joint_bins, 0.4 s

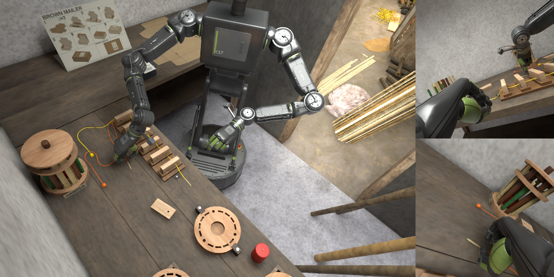R joints 66 38 -78 71 35 -75 86, 624 -328 26, 1 1 -100, 70 -72 0, 6, tips 18 32 106, 18 62 107, 6 43 74, -10 40 66, -22 39 59. L joints 55 41 -90 111 158 37 -76, 499 5 77, 40 -49 -77, -76 29 -58, 0, tips 16 -41 124, 24 -50 125, 6 -50 125, -10 -41 60, -22 -40 55. Torso joints 456. Base. Camera 1202 59 1001, -63 -6 -77, -20 97 9

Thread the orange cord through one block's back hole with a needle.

124 124 125 119 125 136 131 15 128 128 128 128 128 128 128 128 128 128 128 128 128 128 128 128 128 128 128 128 128 128 0 128 128 128 128 128 128 128 128 128 128 128 128 128 128 128 128 128 128 128
